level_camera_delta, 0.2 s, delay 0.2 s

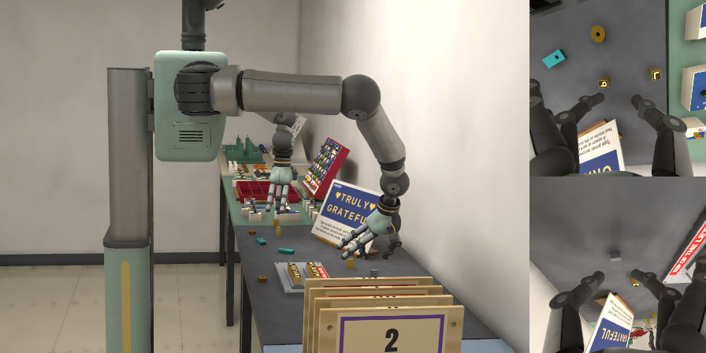R 323 540 1700, -10 94 32, -98 -3 -21, 38, tips 0 -29 145, 23 103 129, 0 27 147, -23 102 129. L 66 520 2138, -2 100 -5, 21 5 98, 39, tips 0 29 145, 23 -103 129, 0 -27 146, -23 -101 131. Base. Camera 611, 0 19 98, 100 -2 0

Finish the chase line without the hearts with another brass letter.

R500515508465499494499t500500500i500500500m500500500r500500500 L494514532501400500499t500500500i500500500m500500500r500498498 B500500500
